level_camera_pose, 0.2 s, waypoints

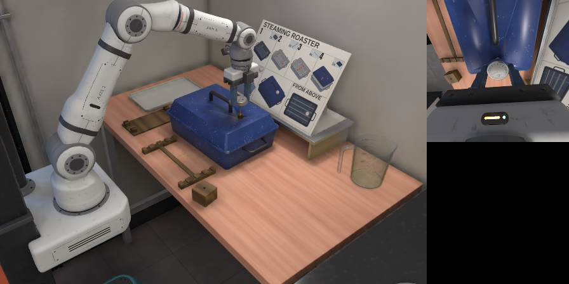R 80 710 1259, 0 100 0, 78 0 63, 46. Base. Camera 1781, -1 57 82, 100 2 0
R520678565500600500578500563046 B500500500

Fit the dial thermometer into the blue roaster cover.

R520681565500600500577500564036 B499500500
